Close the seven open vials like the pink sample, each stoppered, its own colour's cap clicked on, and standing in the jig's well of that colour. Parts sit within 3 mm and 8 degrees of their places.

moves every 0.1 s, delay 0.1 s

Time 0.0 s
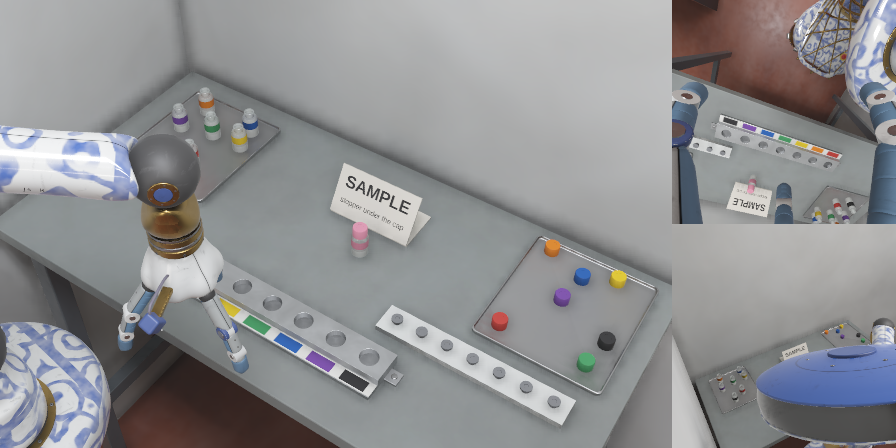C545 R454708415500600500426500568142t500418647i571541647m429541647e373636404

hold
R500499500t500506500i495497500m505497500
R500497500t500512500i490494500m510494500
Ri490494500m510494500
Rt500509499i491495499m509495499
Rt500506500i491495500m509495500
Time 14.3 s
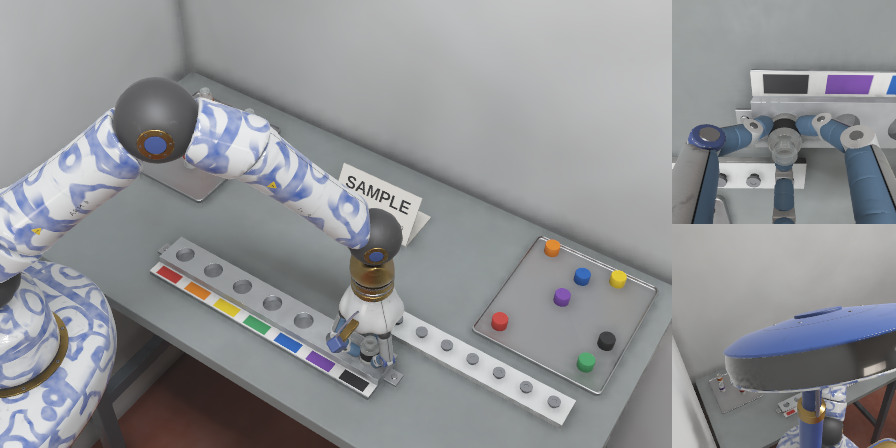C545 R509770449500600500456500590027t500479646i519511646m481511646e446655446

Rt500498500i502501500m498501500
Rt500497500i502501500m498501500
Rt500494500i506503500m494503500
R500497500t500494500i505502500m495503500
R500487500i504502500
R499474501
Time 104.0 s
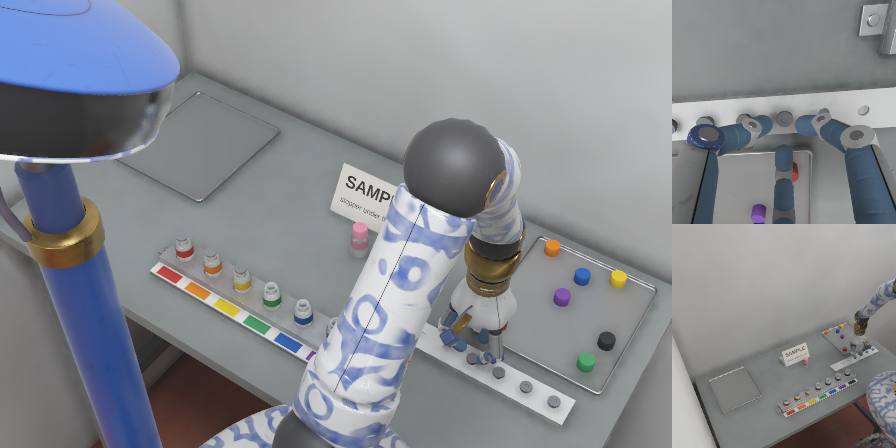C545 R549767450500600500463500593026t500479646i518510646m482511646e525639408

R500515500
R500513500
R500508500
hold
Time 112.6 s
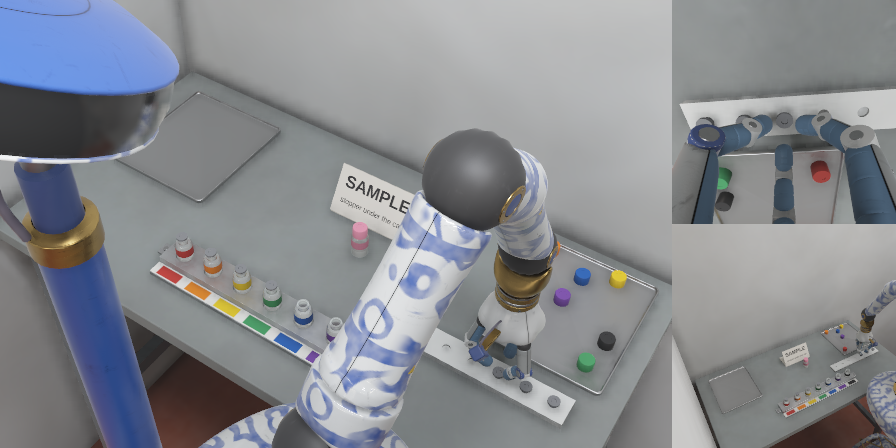C545 R558768444500600500463500593026t500479647i518511646m482510646e530639405

R500514499
R500508499
hold
Rt500499500
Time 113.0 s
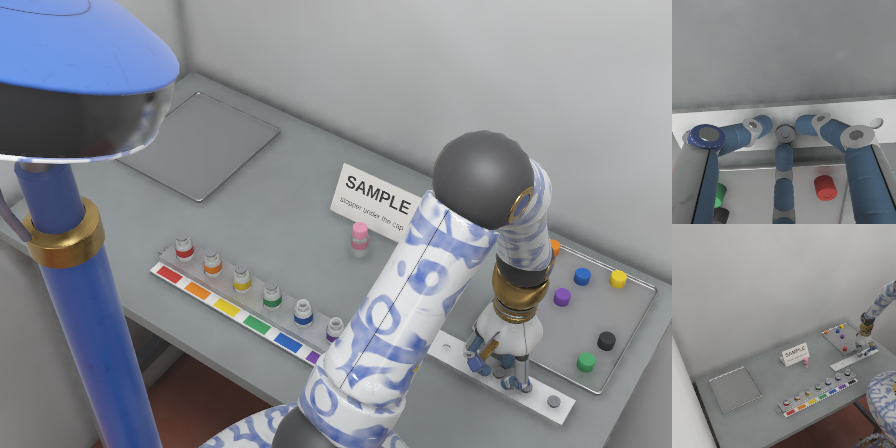C545 R558774444500600500463500593026t500479646i518511646m482510646e532642408

Rt500502500i499499500m502499500
Rt500504500i497498500m504498500
hold
Rt500504500i497498500m504498500
Rt500504500i497498500m504498500
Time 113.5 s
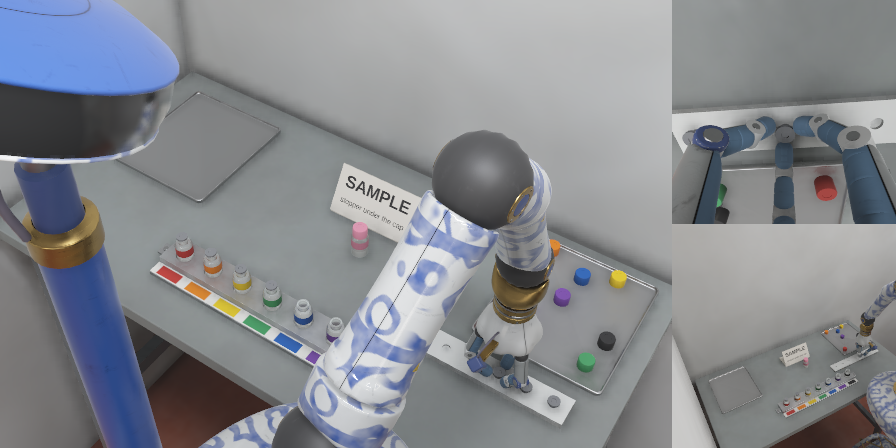C545 R558774444500600500463500593019t500483646i516509646m485509646e532642408

Rt500504500i497498500
Rt500501500i499500500m501499500
Rt500503498i495497497m505497497
Rt500506496i491495495m509495495
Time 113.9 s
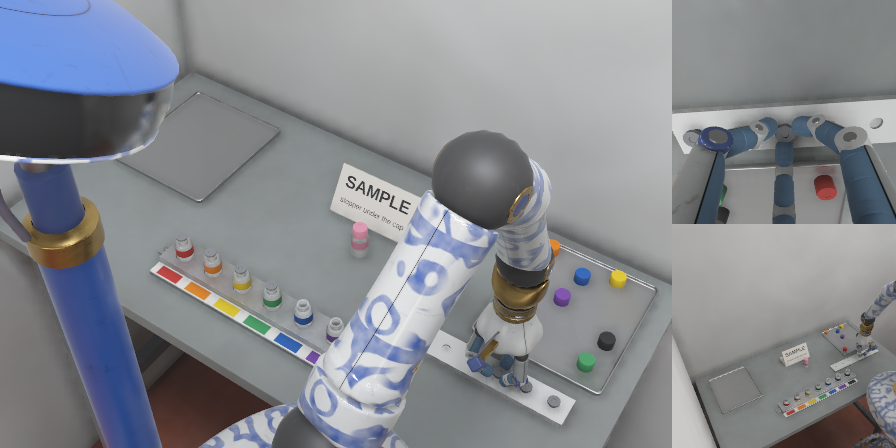C545 R558774444500600500463500593016t500485647i515508647m486508647e532642408

Rt500508496i489494494m510494494
Ri490495495
hold
hold
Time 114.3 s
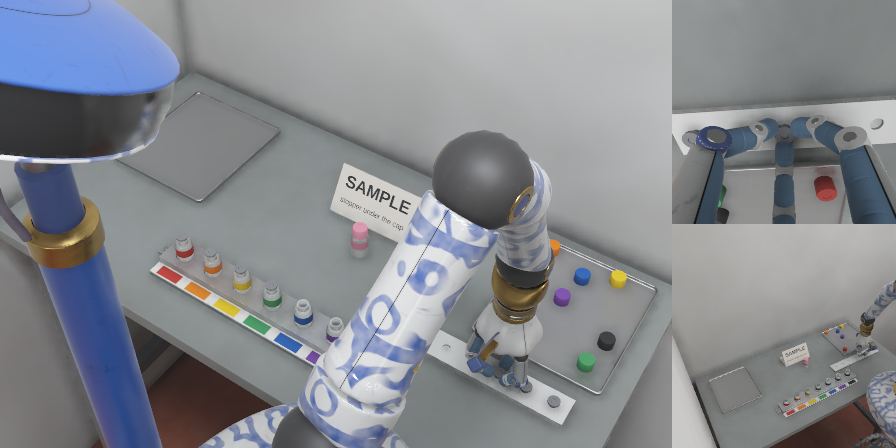C545 R558774444500600500463500593014t500485646i514508646m488507646e532642408

R498489501
R495478502
R484469505
R472467509
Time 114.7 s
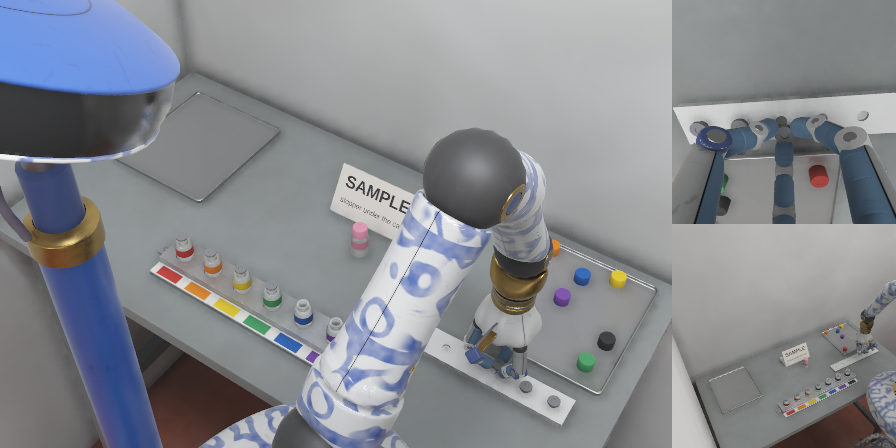C545 R556768444500600500463500593014t500485646i514508646m488507646e529640406

R462472513
R456481515500499501500
R453489517500498501500
R451495517499498501500
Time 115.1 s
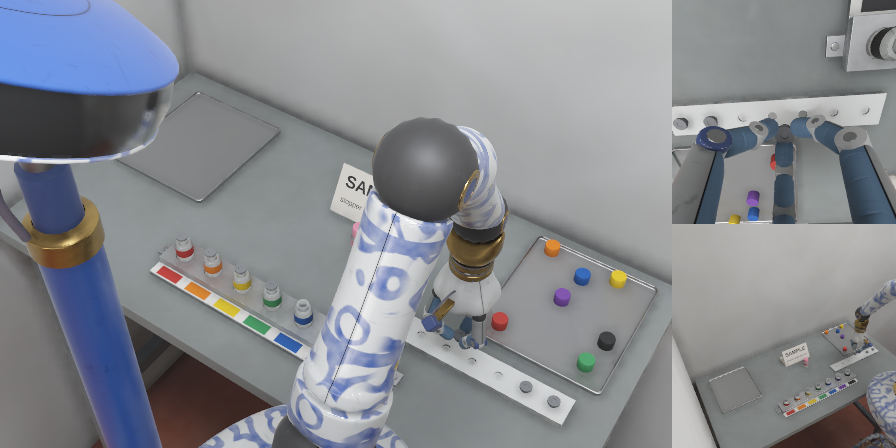C545 R542757449500600501463500593014t500485646i514508646m488507646e517633401

R451498517499498500500
R451499517500498500500
R451499517501498501500
R451499517500498501500
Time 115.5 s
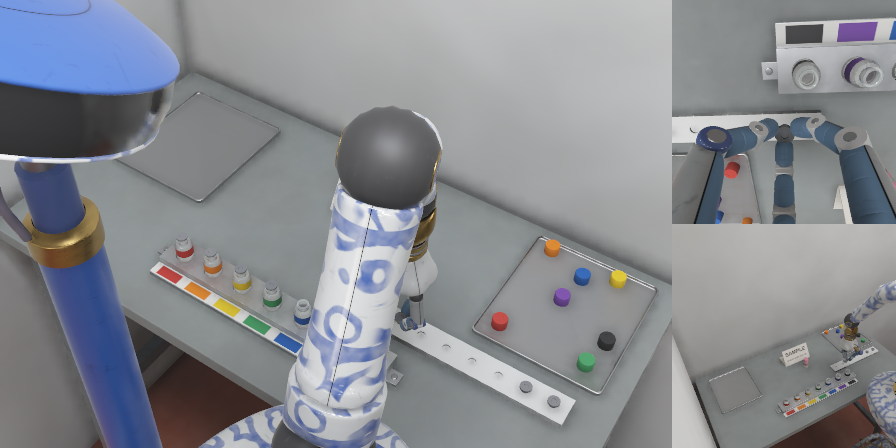C545 R521756456501600500460501592014t500485646i514508646m488507646e509632404

R451500517500498501500
R452501516500498501500
R454502515500498501500
R457502515
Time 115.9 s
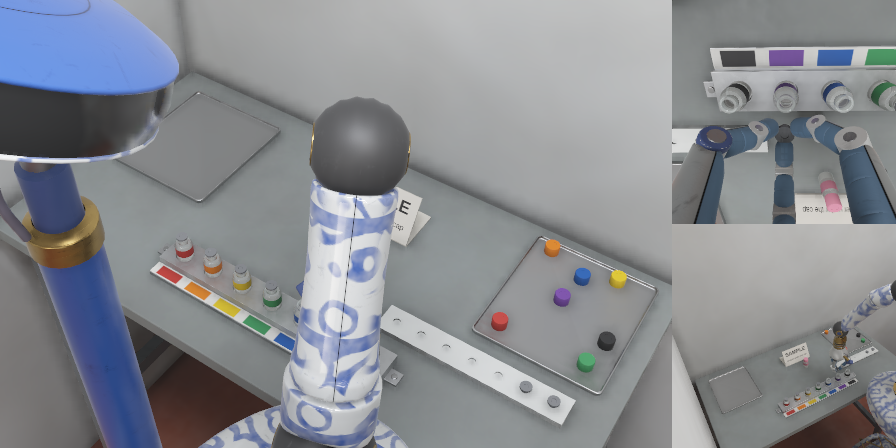C545 R497756464500600499457501590014t500485646i514508646m488507646e502633408

R466504512501499500500
R477505508501499500500
R488504504
hold
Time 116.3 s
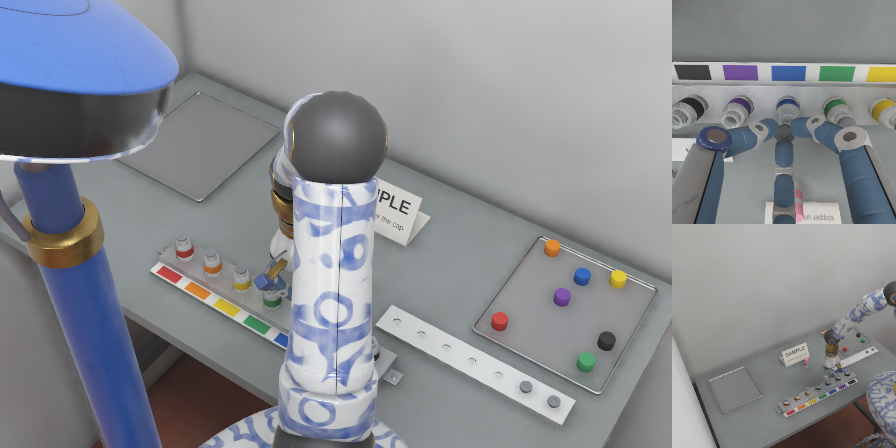C545 R483758468501600500456501590014t500485646i514508646m488507646e497635414

hold
hold
hold
R501502500
R501504499
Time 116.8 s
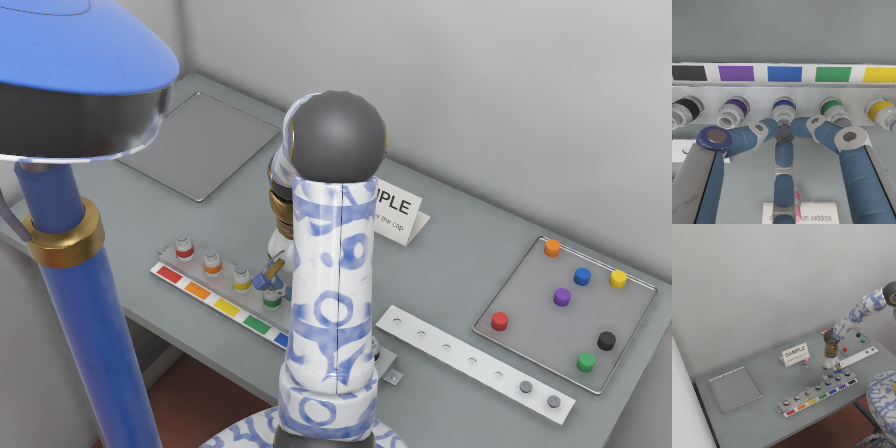C545 R483758468500600500456500590014t500485646i514508646m488507646e497635414

R501505499
R500504499
R500503500
R500503500
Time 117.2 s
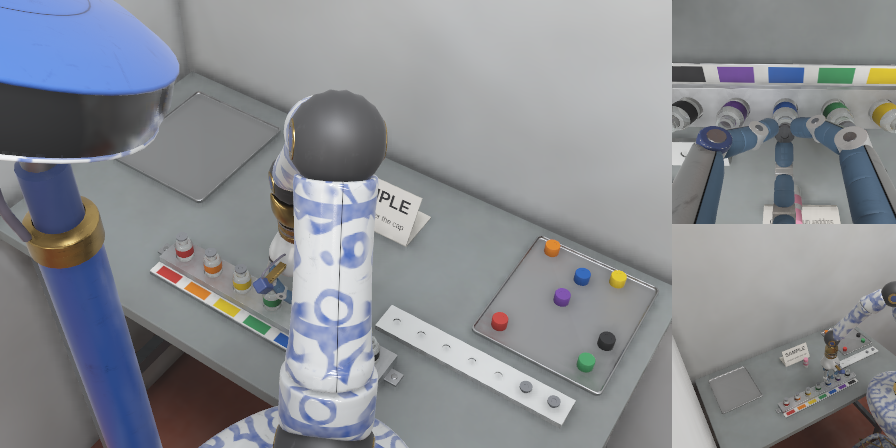C545 R483760468500600500456500590014t500485646i514508646m488507646e497636415

hold
hold
hold
R500502500t500503499i495498498m504497498
R500504500t500501500i499500500m501500500
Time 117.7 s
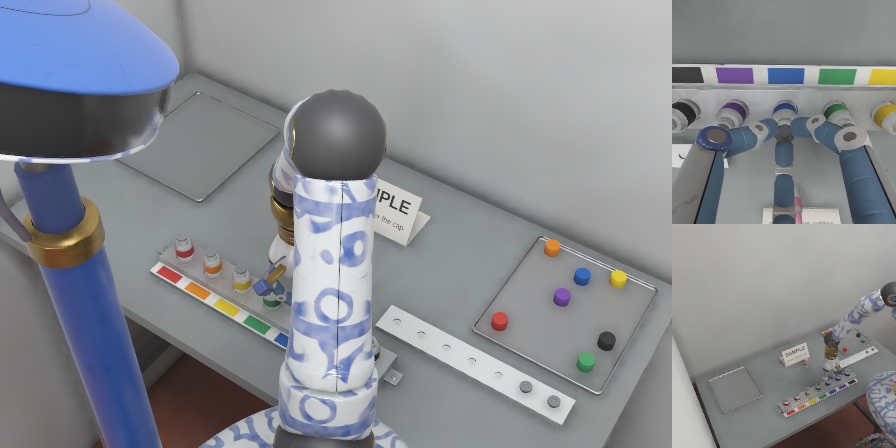C545 R483761468500600500456500590014t500485646i514508646m488507646e497636416

R500503500t500499500i501500500m499501500
Rt500498500i502501500m499501500
Rt500498499m498501499
Rt500497500i502501500m498501500
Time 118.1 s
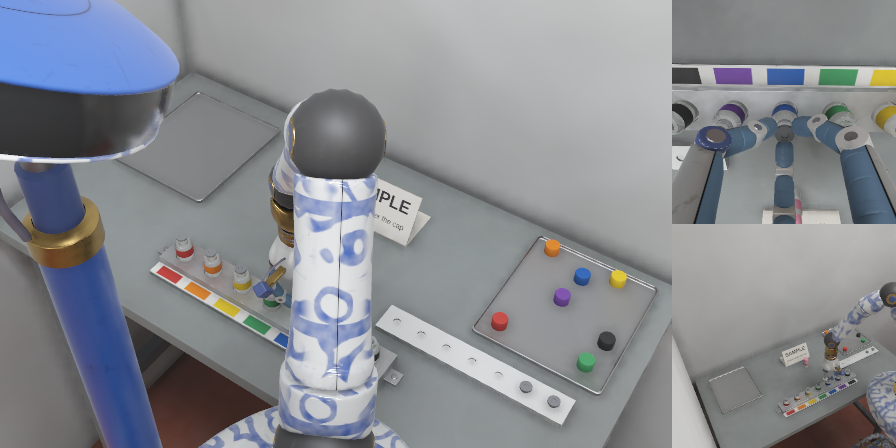C545 R483762468500600500456500590017t500484646i515508646m486508646e497637417

Rt500498500i502501500m498501500
R501498500t500497500m497501500
R504488498t500498500i501501500m497501500
R510478496m497501501
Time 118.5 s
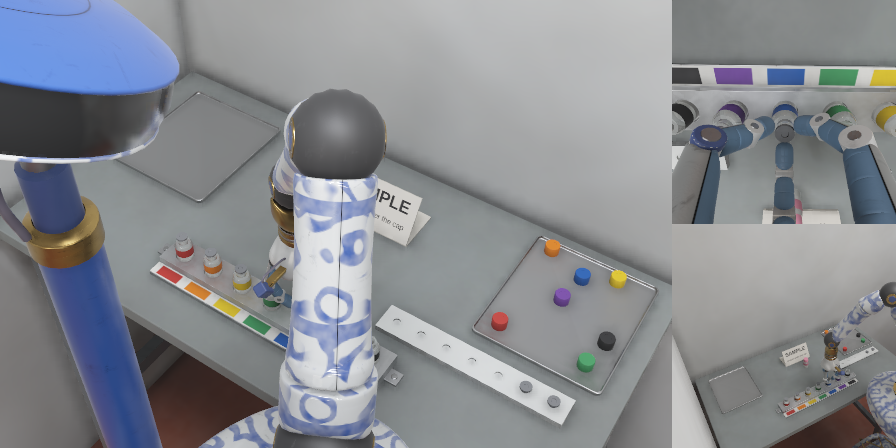C545 R483762468500600500456500590022t500481646i517509646m484509646e497637417

R525477490t500499501i501501501
R541482485500501500500
R549491482
R552499480499501500500
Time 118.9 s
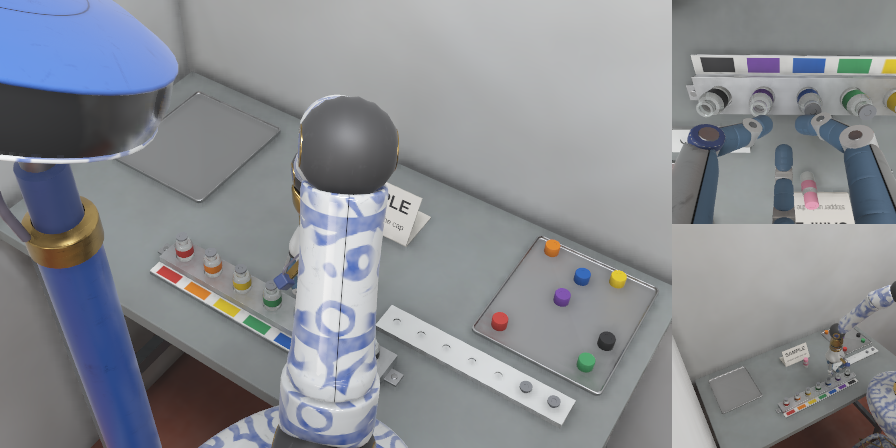C545 R491754465500600501456500590026t500479646i518510646m482510646e500632407

R552506480499502500500
R552509480
R552510480500502500500
R552510480500502499500
